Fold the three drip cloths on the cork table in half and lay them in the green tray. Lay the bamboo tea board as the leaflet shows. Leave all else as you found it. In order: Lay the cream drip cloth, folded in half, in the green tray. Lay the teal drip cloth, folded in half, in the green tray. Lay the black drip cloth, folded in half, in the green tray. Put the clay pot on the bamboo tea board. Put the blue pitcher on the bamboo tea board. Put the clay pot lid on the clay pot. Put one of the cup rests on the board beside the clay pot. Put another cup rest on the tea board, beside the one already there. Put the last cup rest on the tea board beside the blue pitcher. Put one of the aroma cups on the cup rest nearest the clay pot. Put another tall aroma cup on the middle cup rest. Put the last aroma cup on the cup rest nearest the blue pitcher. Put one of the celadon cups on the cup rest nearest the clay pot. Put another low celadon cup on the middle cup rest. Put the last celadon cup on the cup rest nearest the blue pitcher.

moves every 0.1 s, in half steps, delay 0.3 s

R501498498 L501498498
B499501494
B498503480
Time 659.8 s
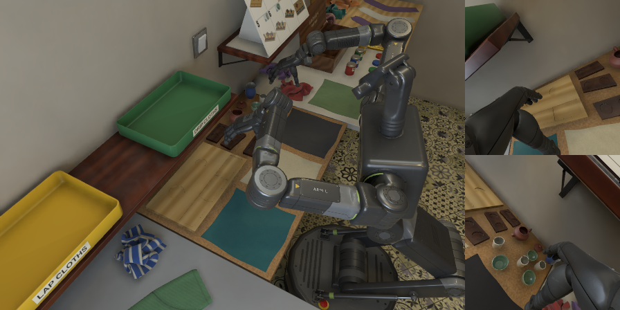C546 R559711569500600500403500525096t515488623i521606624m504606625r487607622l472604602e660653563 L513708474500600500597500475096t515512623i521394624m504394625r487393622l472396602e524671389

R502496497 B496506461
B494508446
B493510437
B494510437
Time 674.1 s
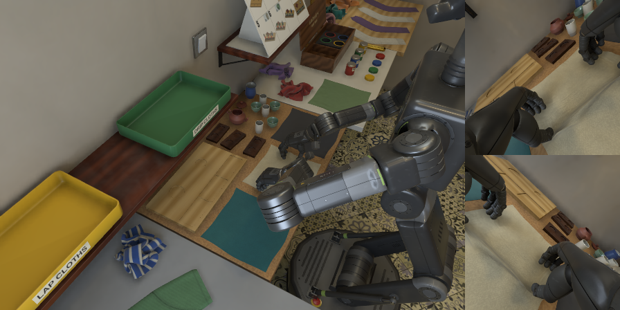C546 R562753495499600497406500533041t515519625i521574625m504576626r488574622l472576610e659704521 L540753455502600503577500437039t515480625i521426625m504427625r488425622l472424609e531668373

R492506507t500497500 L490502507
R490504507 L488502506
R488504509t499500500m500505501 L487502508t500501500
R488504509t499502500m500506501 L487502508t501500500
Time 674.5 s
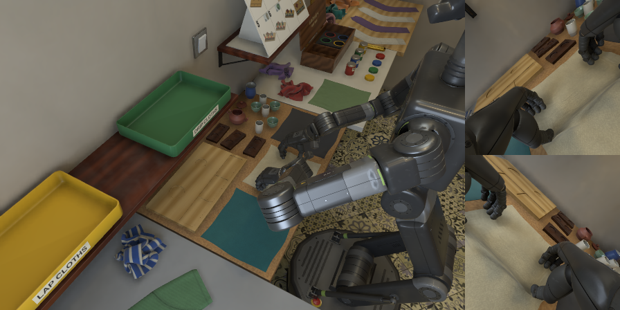C546 R562753496499600497406500533043t515516625i521574625m504573625r488574622l472576610e658704521 L539753456502600503577500437043t515483625i521426625m504425625r488425622l472424609e531668373

Lt500499500
Rt499504500m500506502 L493502502t500498500m500496502
Rt499504500i499500500
Rt499505500m500506502 Lt500497500
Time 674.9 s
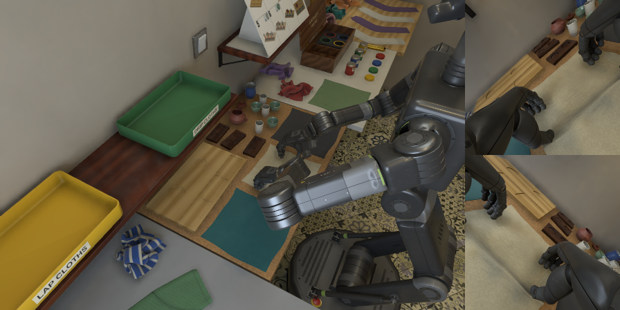C546 R560753497499600497406500533043t515514625i521574625m504573625r488574622l472576610e656703521 L537753457502600503577500437043t515484625i521426625m504425625r488425622l472424609e531668374

Rt499504499
Rt500504499 Lm499496501
R499500502t500504499i501500500 L497498500
R499494502t500501500 L498492499
R500488500t500499500 L501486498
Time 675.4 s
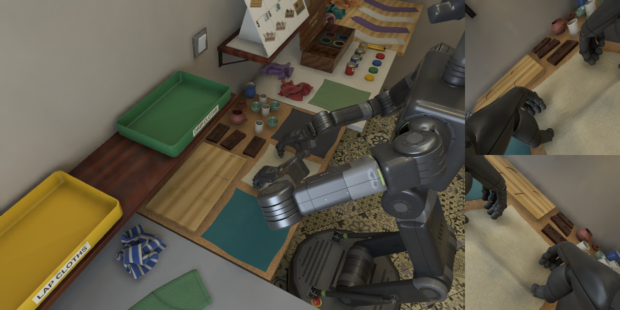C546 R560753497499600497406500533040t514519624i520574625m504574625r488574622l472576610e656703521 L537753457502600503577500437040t515481625i521426625m504426625r488425622l472424609e531668374

R502486497m499503501 L504484498m500501500
R510486493m500498499 L508486496m500503499
R516492492m500496498 L513492492
R517496490m500496498 L515496494m501502499
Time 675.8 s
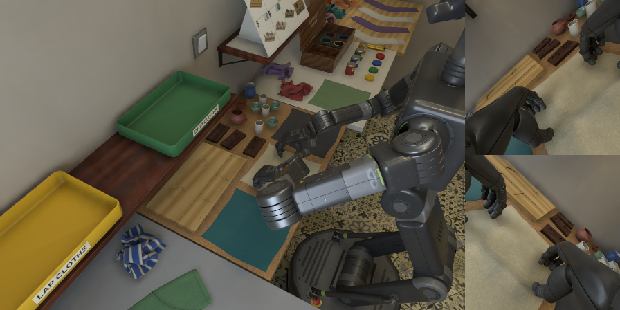C546 R559752497499600497406500533041t515520624i521574625m504579627r488574622l472576610e656703522 L537752457502600503577500437042t515481625i521426625m503422626r488425622l472424609e531667374

R514498491 L515498494
R509498494m500499500 Lm500501500
hold
hold
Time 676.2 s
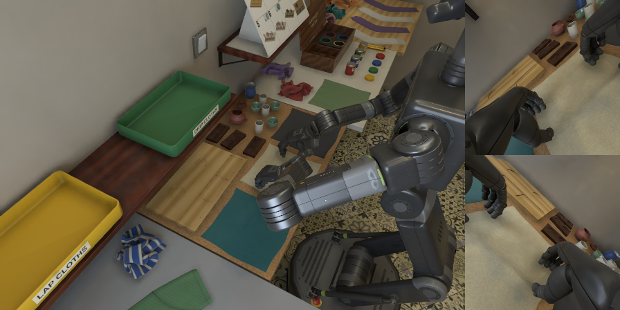C546 R562751496499600497406500533039t515520624i521574625m504575625r488574622l472576610e658703522 L539751456502600503577500437040t515481625i521426625m504425625r488425622l472424609e531667372

hold
R501500498m500499500 L500502500500502500500
R501504498498498499500t500501500i500499500m500498500r500499500 L500504500498502499500t500499500r500501500l500501500e497494508
R502508497500496497500t501504500i500498500m500499500 L500508500497502498500i500501500m500501500
R501510498501496496500t500501500m500499500l500499500 L499510504497504498500t500498500i500502500m500502500r500502500l500502500
R501510498501496496500t501504500i500497500m500499500 L499512504496504499500t500495499l500501500
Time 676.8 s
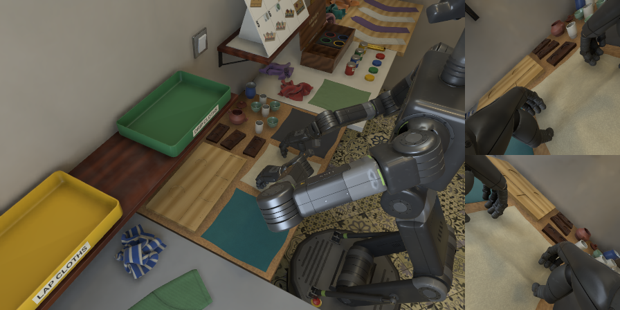C546 R563751495499600497406500533039t515520624i521574625m504574625r488574622l472576610e659703522 L539751456502600503577500436040t515481625i521426625m504426625r488425622l472424609e531667372

R501510498501498496500t500499500i499500500 L499510502496504499500t500499500
R501508498500498497500i500501500 L500506500
R504508498 L500506500498502499500
R504508498 Lm500499500
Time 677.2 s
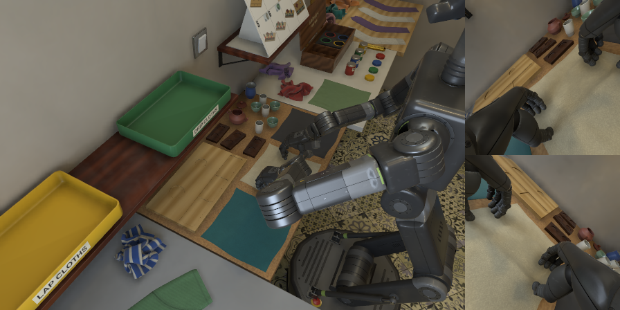C546 R563753495502600497405503531035t515522624i521571625m504573625r488573622l472575610e658703522 L539753456504600500576498435036t515478625i521428625m504428625r488427622l472425609e531667374

R504508498500500497500m500500501 L501506498m500498501
Ri500502500m500500501
Li501498501
Lm501497501
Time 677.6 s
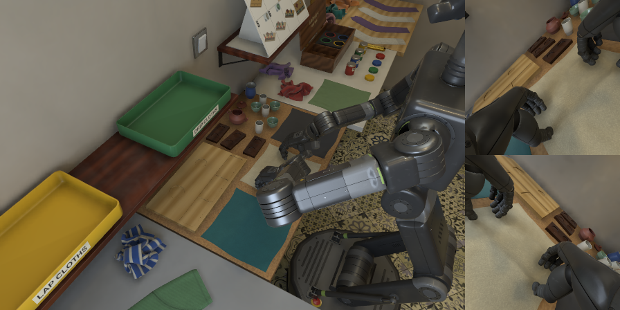C546 R563753495502600497405503530035t515521624i521571625m504572625r488573622l472575610e658703522 L539753456503600499575497434035t515479625i521429625m504429625r488427622l472425609e530667375

Rr500496500l500496500 Lt500496499i501500500m500499500r500505500l500505500
Rt501511498i500495499m500498499r500494500l500495500 Lt500490498i500504499m500501500r500506500l500507500
Rt502523494i500489498m500495499 Lt501485497i500506499m500503500
Rt503530490i499485496m500492498 Lt501487497i499507499m500503500
Rt503525490i499484496m501491498r500498500l500497500 Lt501487496i499509498m500505499r500502500
Rt501511496i500491498m501493499r500497500l500496500 Lt499507502i500498501m500499501r500499500l500499500
Rt498478509i501508504m500503503r499500500l500499500 Lt499511503i501498501m500500501
